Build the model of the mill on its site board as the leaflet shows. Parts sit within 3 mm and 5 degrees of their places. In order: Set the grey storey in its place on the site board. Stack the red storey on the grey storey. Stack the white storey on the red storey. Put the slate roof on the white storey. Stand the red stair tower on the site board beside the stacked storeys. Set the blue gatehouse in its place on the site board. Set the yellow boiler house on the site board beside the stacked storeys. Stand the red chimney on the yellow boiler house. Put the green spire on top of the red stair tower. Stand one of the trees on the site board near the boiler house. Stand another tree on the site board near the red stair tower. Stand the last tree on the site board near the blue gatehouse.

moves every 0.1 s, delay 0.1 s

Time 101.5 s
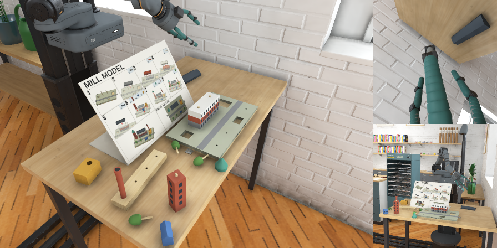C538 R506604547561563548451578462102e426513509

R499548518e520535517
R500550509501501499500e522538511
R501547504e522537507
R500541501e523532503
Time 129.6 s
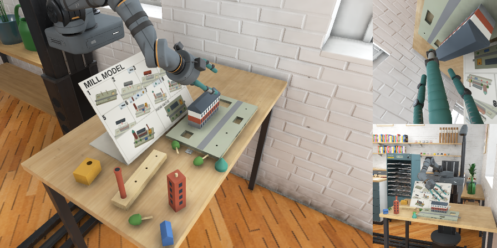C538 R522618468556562556457579456081e445536455

B500472500
B500465500
B500458500
B500452500
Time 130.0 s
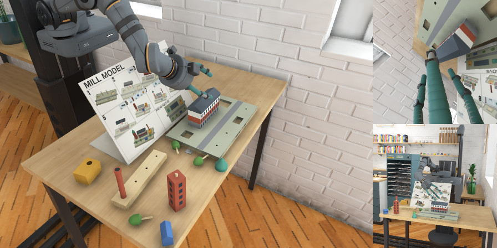C538 R514618456556562556457579456081e437536443

B500446500
B500441500
B500437500
B501434500
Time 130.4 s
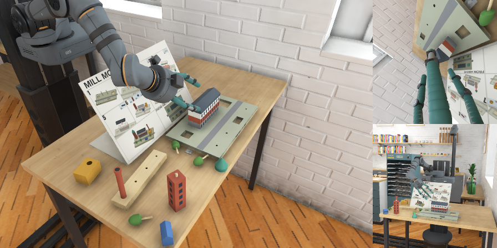C538 R501618436556561556457579456081e423536421

B501432500
B500430500
B500429500
B500430500
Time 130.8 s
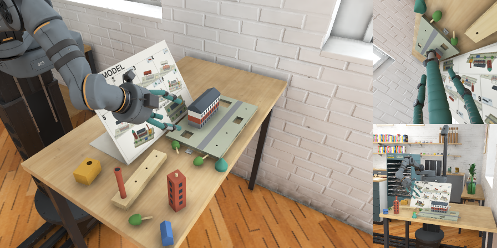C538 R485618410556561556457579456081e407536395

B500431500
B500433500
B500436500
B500441500
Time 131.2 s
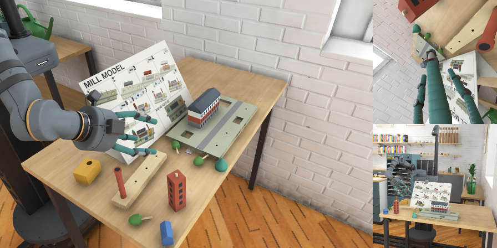C538 R469618385556561556458579456081e391536370

B500446500
B500451500
B500457500
B500464500
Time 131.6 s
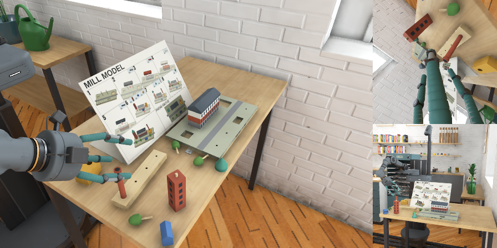C538 R457618365556561556458579456081e379536352

B500472500
B500480500
B500487500
hold
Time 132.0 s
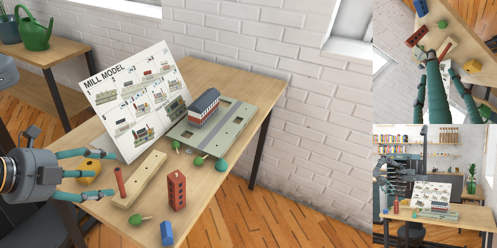C538 R451618355556561556458579456081e374536344

hold
hold
hold
hold
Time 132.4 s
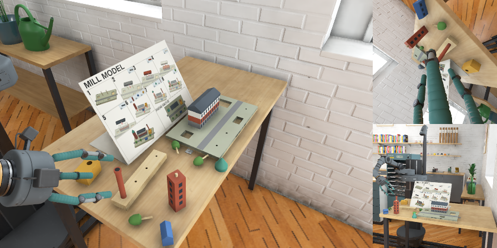C538 R451618355556561556457579456081e374536344

hold
hold
hold
R504500501502503502500
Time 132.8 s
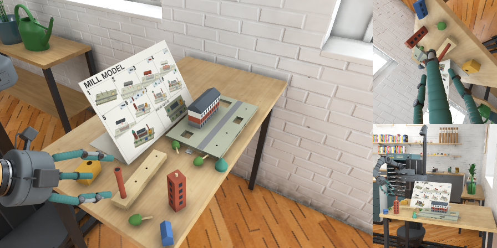C538 R451618355556561556457579456081e374536344

R508499501505506505500
R510499502508509507500
R510499501510511508500
R509499501510512509500
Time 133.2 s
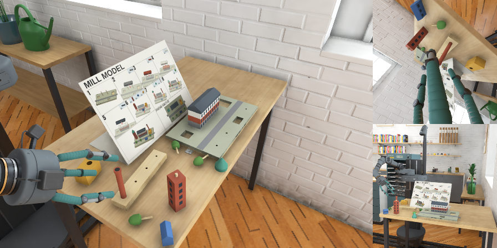C538 R454617356557561556447579468081e377536344

R509498501510512509487
R509498501511511509500
R508498500511511509500
R508498500511512509500
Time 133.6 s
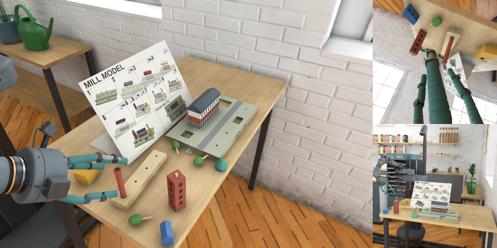C538 R458617356558560556433573491073e380536345

R508498501511512509500
R509498502511512508500
R509498501510512508500
R508498500510511509500
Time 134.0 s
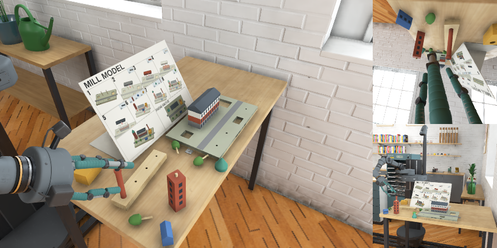C538 R461616356560558555424563516068e382536346

R508497500511511509500
R509497501512511509500
R509498501511512509500
R508498501511512509500
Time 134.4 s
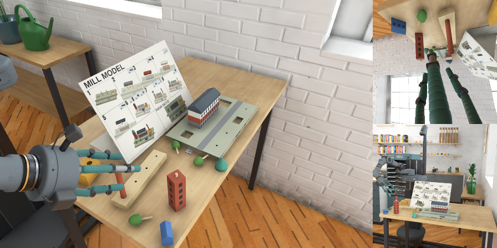C538 R465615357561557555421547538068e384536347

R508497501511511508500
R508498500511511508500
R509498500511511509500
R509498501512511509500
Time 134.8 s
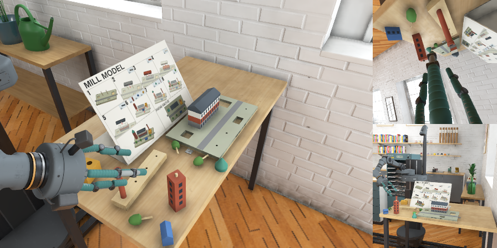C538 R469614357563556554424528558068e387537348

R509497501512511508500
R508498501511511508500
R509498500511511509500
R509498501512511509500
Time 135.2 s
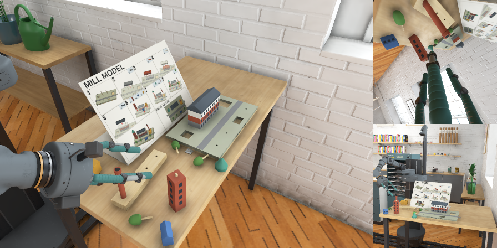C538 R472613357564555553433507574068e389537349

R509498501512511508500
R509499501512511508500
R509499501512511508500
R510500502512511508500
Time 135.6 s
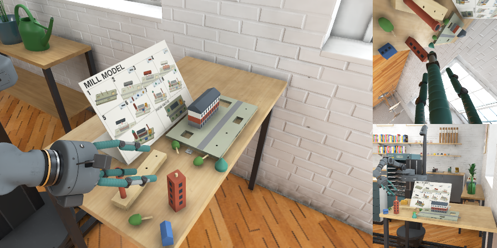C538 R476612358566554553446484583068e391538350

R510502502511511509500
R510504503511510508500
R510506503510508506500
R510508504507506504500
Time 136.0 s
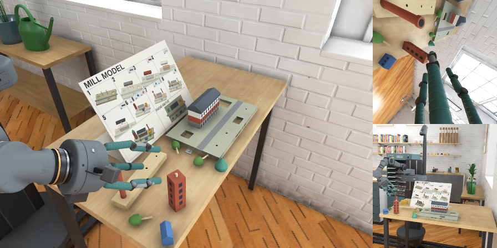C538 R481613359567553552463464585068e394541351

R508510504504504503500
R504506502
R501502500
hold
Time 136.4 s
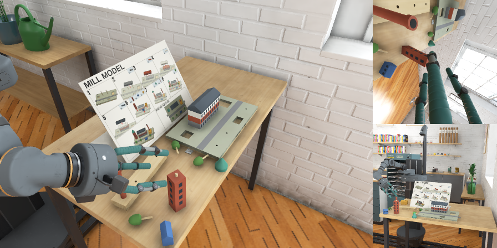C538 R484616360567553552468457585068e396543352

R500500500
hold
hold
R509503503500501500500
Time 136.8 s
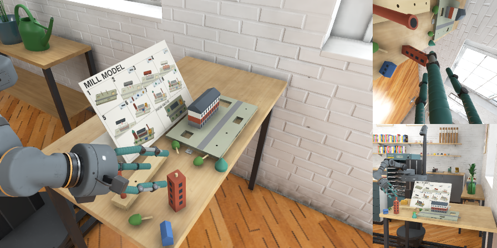C538 R484616360568553552468458585068e396543352

R519506507500501500497
R528512511500502500500
R529517511500502500488
R519522506500502500500
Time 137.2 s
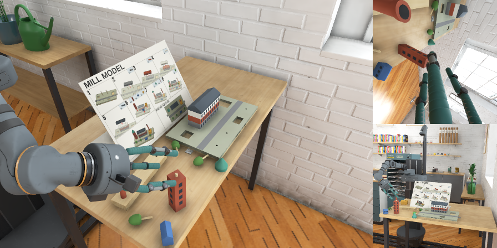C538 R492620364568553551470457585063e402552356

R506525500500502500493
R500521498
R500514499500500500492
R500508500
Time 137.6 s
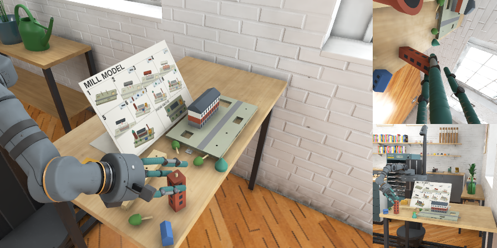C538 R495629364569553550471457586052e404560357

hold
R499501499
hold
R500500500500500500488
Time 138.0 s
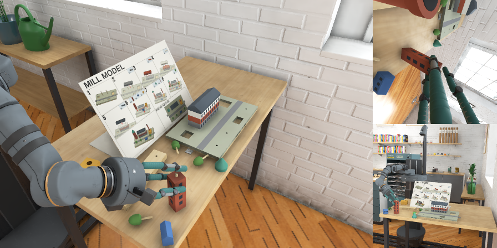C538 R495631364569553550471457585045e404561357

hold
R500500500
hold
hold
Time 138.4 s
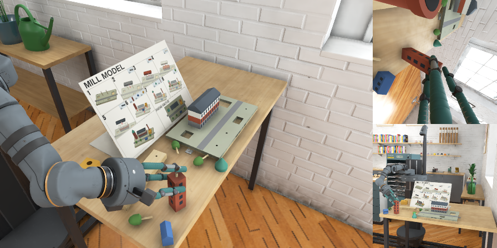C538 R495631364569553550471457585043e404561357

hold
R500499500
R500493500
R500487500
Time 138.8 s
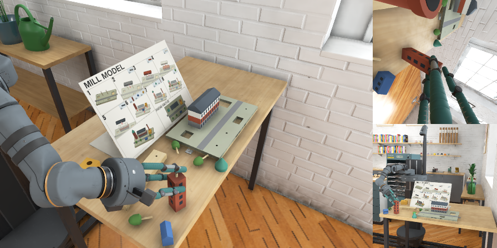C538 R495630364569553550471457585042e404560357

R500487500
R500490500
R500494500
hold
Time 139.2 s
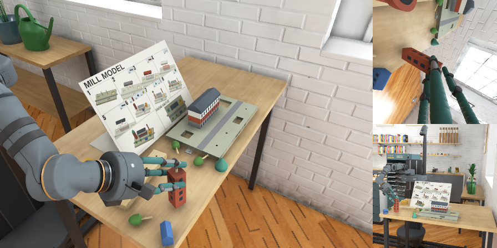C538 R495625364569553550471457586042e403556357

hold
hold
R500489504
R501479510500499499500
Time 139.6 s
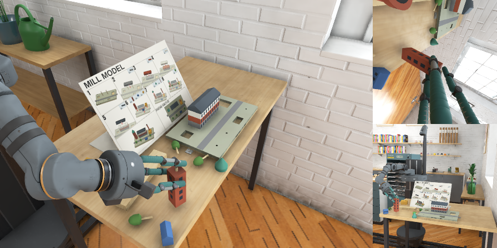C538 R495624364569553550471457585042e403554357

R502477524499496500500
R503482539500493500500
R505489548500492500500
R505495549500493500500
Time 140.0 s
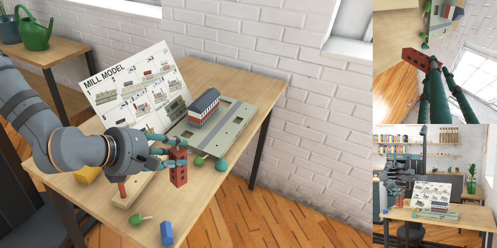C538 R497616379565553555464458583042e406545364

R504497550501493500500
R504498550501492500500e509497522
R505498550500492500500e509498523
R505499550500493500500e510499524
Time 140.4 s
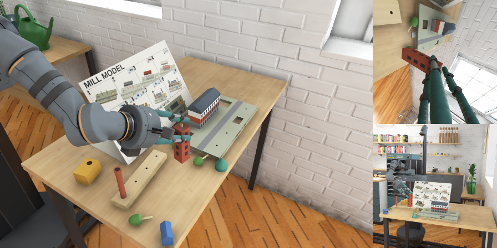C538 R499615401558553562455458578042e411543374

R504499550500493500500
R504499550500493500500
R504501549501493500500
R504504548501493500500
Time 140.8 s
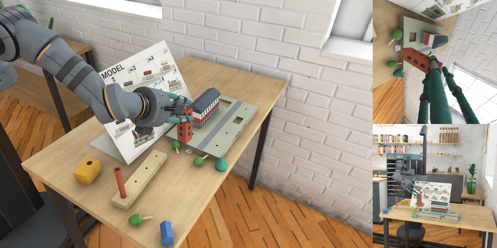C538 R500615423551553568447457573042e415543385

R504511541500493500500
R503517531500495500500
R502518517
R501515506500499500500
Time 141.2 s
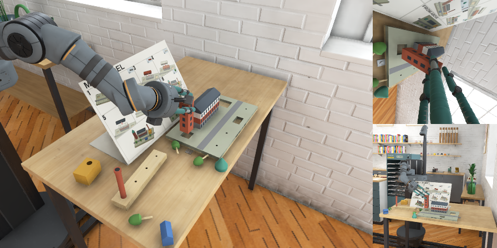C538 R502621437546553572442457569042e420550393

R499508500
hold
R500500500
hold
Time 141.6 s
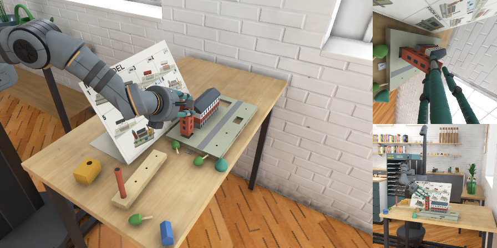C538 R502623437545553572441457568042e420552393

hold
hold
R500503499
R500505499499501500500
R500504500
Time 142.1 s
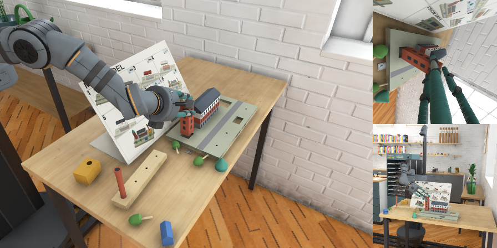C538 R502625437545553572441457569042e420552393

R500501500
hold
hold
hold
R500502500
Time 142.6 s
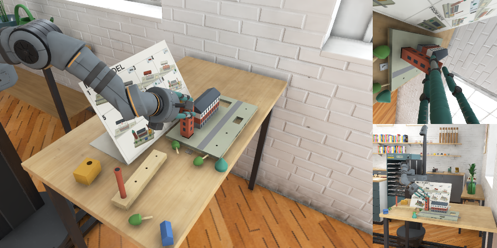C538 R502625437546554571442458569042e420552393

R500504500
R500504499
R501503499
R500502500
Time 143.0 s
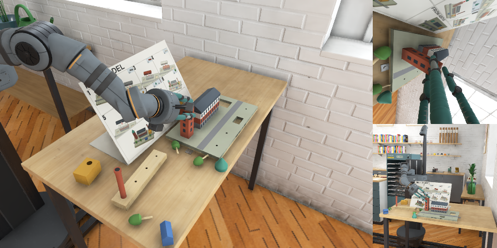C538 R502627437546554571442457569042e421554393

hold
R500500500
hold
hold
hold
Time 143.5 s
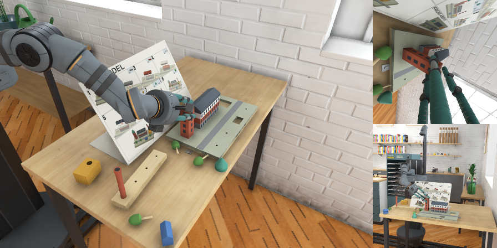C538 R502627437546554571442458569042e421554393

R500502500
R500504500
R500505500501500499500
R500504500
hold
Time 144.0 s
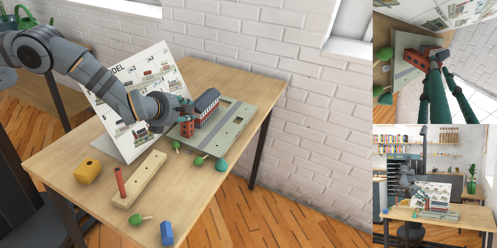C538 R502629437546553572441457569042e421556393

hold
hold
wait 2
R500500500500499500512
R500499501
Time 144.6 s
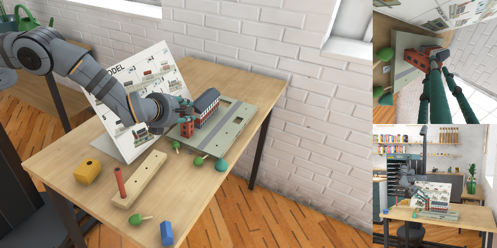C538 R502629437546553572441457569042e421556393

hold
hold
R501499500
hold
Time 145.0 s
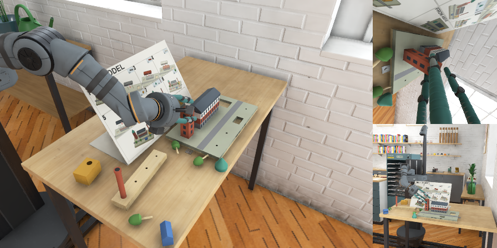C538 R502629437545553572441457568054e421556393

R500500500
hold
R499499498
R495492491
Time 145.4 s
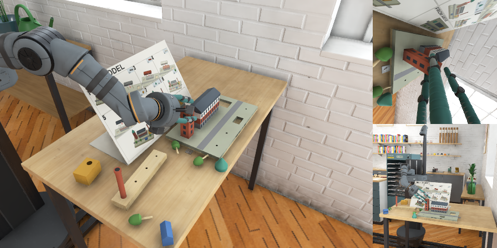C538 R502628437545553572441457568054e421556393

R490485483499500500500
R485480472497500498500
R482479465495499495500
R485485462492497492500
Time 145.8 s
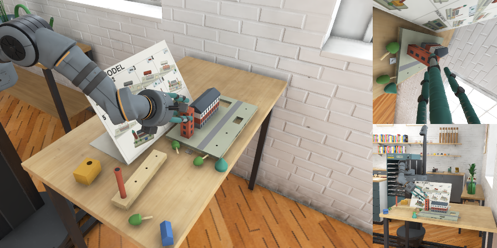C538 R496621426548554569440463571054e416545386

R489494463488496490500
R493501466486495490500
R494502468486495490522
R495503468486496490500
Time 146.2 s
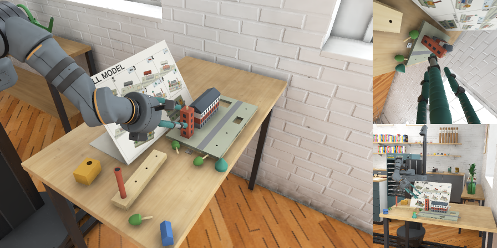C538 R493620410552559562431487571056e410539379

R495503468486496490500
R495504468485495491500e488497487
R495504468485495492500
R495505468485494492500
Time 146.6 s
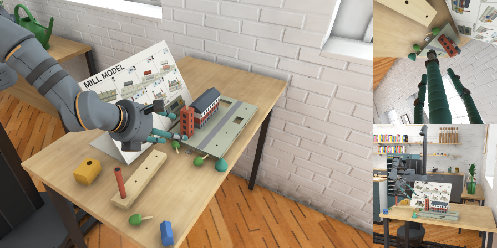C538 R490621396557564552426512566076e405537373

R496505468485494493500
R496505469485494494500
R496504468484494494500
R495504467484494494500
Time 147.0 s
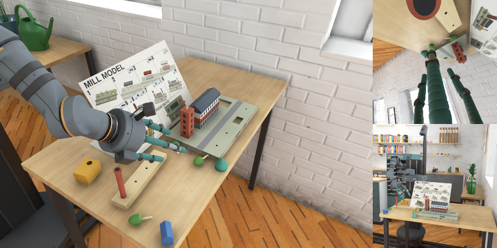C538 R488623382559569542423534553076e402536369

R495504467484494495500
R495505467484493496500
R495505467484492496500
R495505467484492497500
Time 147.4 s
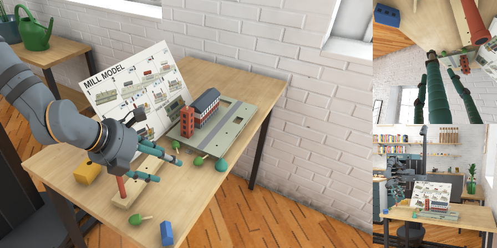C538 R486625368560573532421551534076e399536364

R495505467484492498500
R495506466484492498500
R496507466485492499500
R497508466485492500500
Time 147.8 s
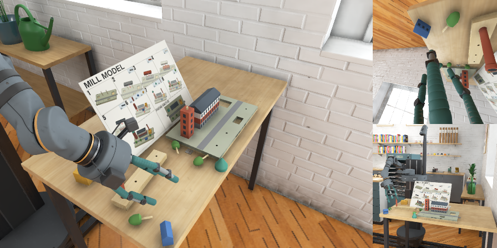C538 R484628353559578521420558511076e397538360

R498509468485491500500
R501514472486491500500
R504517476488493500500
R507518486492496501500
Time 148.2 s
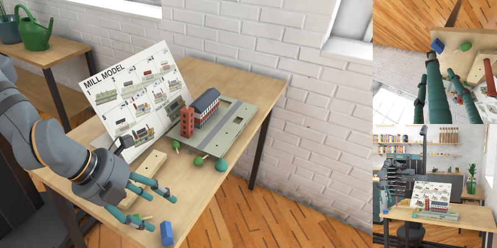C538 R484634341557581513420558488076e399544357

R508515494496498501500
R505508499
hold
R500499500
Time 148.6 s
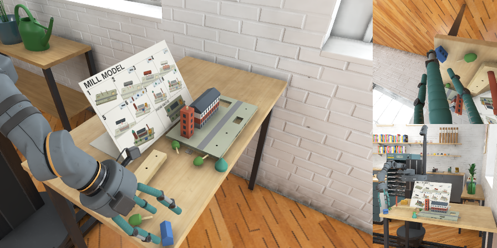C538 R486638339556582511419557484076e401548358

hold
hold
hold
R503508501500500499496
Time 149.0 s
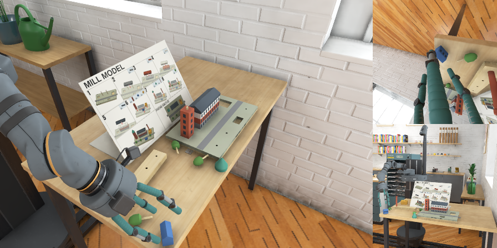C538 R486638339556582511419557484076e401548358

R506517503500500499489
R510521504
R511519503500500500494
R509515501
